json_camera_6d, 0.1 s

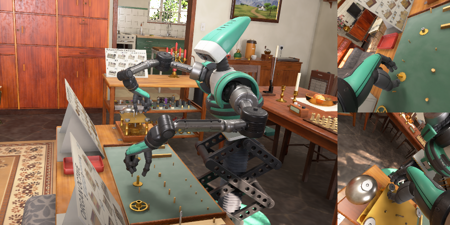R -149 -13 1754, -6 96 27, 87 -8 49, 30, tips 15 24 124, 23 70 126, 6 69 125, -10 40 66, -22 39 59. L -108 210 1178, -7 96 28, 88 19 -43, 30, tips 15 -24 124, 24 -69 125, 6 -69 125, -10 -40 66, -22 -39 60. Base. Camera 595, 8 -96 -27
{"right": {"position": [-0.149, -0.013, 1.754], "rotation": [-0.496, -0.268, 0.826, 0.866, -0.083, 0.493], "gripper": 0.030, "thumb": [0.015, 0.024, 0.124], "index": [0.023, 0.070, 0.126], "middle": [0.006, 0.069, 0.125], "ring": [-0.010, 0.040, 0.066], "little": [-0.022, 0.039, 0.059]}, "left": {"position": [-0.108, 0.210, 1.178], "rotation": [0.466, -0.212, 0.859, 0.882, 0.193, -0.431], "gripper": 0.030, "thumb": [0.015, -0.024, 0.124], "index": [0.024, -0.069, 0.125], "middle": [0.006, -0.069, 0.125], "ring": [-0.010, -0.040, 0.066], "little": [-0.022, -0.039, 0.060]}, "base": [0.000, 0.000, 0.000]}

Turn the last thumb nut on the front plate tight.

{"right": {"position": [-0.148, -0.013, 1.753], "rotation": [-0.494, -0.270, 0.827, 0.867, -0.082, 0.491], "gripper": 0.023, "thumb": [0.015, 0.028, 0.124], "index": [0.023, 0.063, 0.125], "middle": [0.006, 0.064, 0.125], "ring": [-0.010, 0.040, 0.065], "little": [-0.022, 0.039, 0.059]}, "left": {"position": [-0.108, 0.210, 1.178], "rotation": [0.466, -0.212, 0.859, 0.882, 0.193, -0.431], "gripper": 0.030, "thumb": [0.015, -0.025, 0.124], "index": [0.023, -0.069, 0.126], "middle": [0.006, -0.068, 0.125], "ring": [-0.010, -0.040, 0.066], "little": [-0.022, -0.039, 0.060]}, "base": [0.000, 0.000, 0.000]}
